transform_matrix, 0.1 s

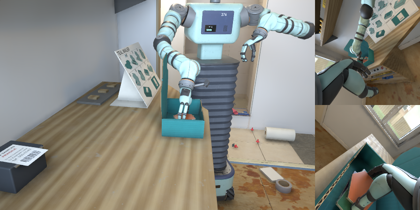R 641 -301 32, -1 -4 -100, 91 -41 1, 74, tips 12 -8 104, 18 79 105, 3 80 105. L 408 55 221, 17 0 -98, -33 94 -6, 36, tips 13 -15 105, 18 -64 105, 4 -64 105. Base. Camera 1513 -504 416, -93 10 -35, 10 99 0
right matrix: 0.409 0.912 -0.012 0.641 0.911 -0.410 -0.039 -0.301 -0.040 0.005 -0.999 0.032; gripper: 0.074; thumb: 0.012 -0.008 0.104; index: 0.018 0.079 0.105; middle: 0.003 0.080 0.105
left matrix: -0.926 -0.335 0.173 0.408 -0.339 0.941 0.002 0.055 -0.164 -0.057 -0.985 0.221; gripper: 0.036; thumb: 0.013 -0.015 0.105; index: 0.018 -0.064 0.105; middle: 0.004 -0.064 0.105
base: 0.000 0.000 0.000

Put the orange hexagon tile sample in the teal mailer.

right matrix: 0.410 0.912 -0.012 0.641 0.911 -0.410 -0.038 -0.301 -0.040 0.004 -0.999 0.033; gripper: 0.062; thumb: 0.012 -0.009 0.104; index: 0.018 0.080 0.105; middle: 0.003 0.081 0.105
left matrix: -0.926 -0.334 0.173 0.408 -0.339 0.941 0.003 0.055 -0.164 -0.055 -0.985 0.221; thumb: 0.013 -0.014 0.105; index: 0.018 -0.064 0.106
